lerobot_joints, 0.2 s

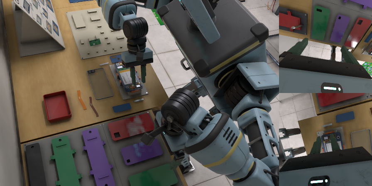R joints 129 31 -86 133 -87 68 14, 341 -6 64, 1 42 -91, 100 -1 1, 29. L joints 136 69 -74 123 110 -111 58, 391 327 152, 0 0 -100, 0 -100 0, 110. Torso joints 319. Base. Camera 654 612 867, -29 -55 -79, -93 35 9
{"right_j1.pos": 129.4, "right_j2.pos": 31.2, "right_j3.pos": -85.5, "right_j4.pos": 133.4, "right_j5.pos": -86.7, "right_j6.pos": 68.0, "right_j7.pos": 13.9, "right_grip.pos": 27, "left_j1.pos": 135.5, "left_j2.pos": 69.2, "left_j3.pos": -73.5, "left_j4.pos": 123.0, "left_j5.pos": 110.2, "left_j6.pos": -110.7, "left_j7.pos": 58.2, "left_grip.pos": 100, "t1.pos": 318.7, "forward.pos": 0.0, "left.pos": 0.0, "turn_left.pos": 0.0}

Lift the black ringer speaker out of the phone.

{"right_j1.pos": 128.1, "right_j2.pos": 31.2, "right_j3.pos": -86.7, "right_j4.pos": 133.9, "right_j5.pos": -88.9, "right_j6.pos": 67.5, "right_j7.pos": 14.4, "right_grip.pos": 27, "left_j1.pos": 135.5, "left_j2.pos": 69.3, "left_j3.pos": -73.5, "left_j4.pos": 123.0, "left_j5.pos": 110.2, "left_j6.pos": -110.7, "left_j7.pos": 58.2, "left_grip.pos": 100, "t1.pos": 318.7, "forward.pos": 0.1, "left.pos": 0.0, "turn_left.pos": 0.0}
